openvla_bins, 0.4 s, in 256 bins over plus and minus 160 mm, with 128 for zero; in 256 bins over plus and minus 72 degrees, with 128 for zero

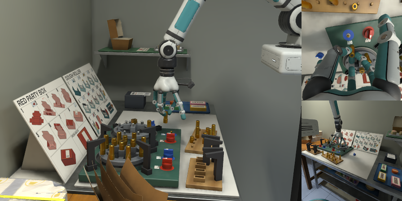R 62 46 1449, -1 97 24, -92 8 -37, 11, tips 0 -13 147, 94 -31 143, 8 12 147, -8 11 146, -93 -30 143. Base. Camera 525, 2 -97 -24

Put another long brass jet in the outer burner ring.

85 124 129 128 128 128 0 128 128 128 127 129 128 128 128 128 128 128 128 129 128 128 128 128 128
